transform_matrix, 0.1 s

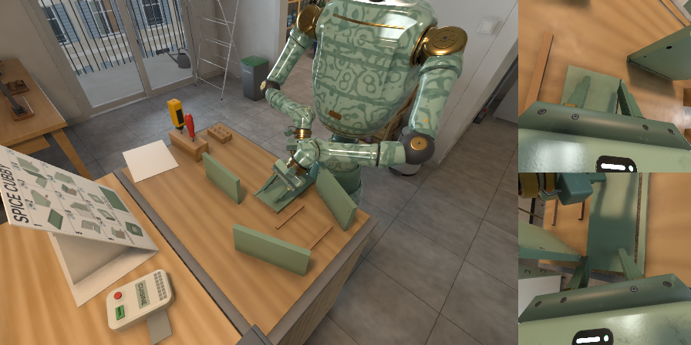R 384 34 50, 52 45 -72, 30 -89 -34, 50. L 554 43 49, 60 -26 -76, 0 -95 33, 50. Base. Camera 981 451 704, -49 -54 -68, -73 68 -1
right matrix: 0.799 0.300 0.522 0.384 0.038 -0.890 0.455 0.034 0.601 -0.343 -0.722 0.050; gripper: 0.050
left matrix: 0.803 0.002 0.596 0.554 0.197 -0.945 -0.261 0.043 0.563 0.327 -0.759 0.049; gripper: 0.050
base: 0.000 0.000 0.000

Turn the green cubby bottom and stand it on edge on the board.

right matrix: 0.800 0.298 0.520 0.385 0.038 -0.891 0.453 0.025 0.599 -0.343 -0.724 0.047
left matrix: 0.807 0.004 0.591 0.553 0.199 -0.943 -0.266 0.039 0.556 0.332 -0.762 0.044
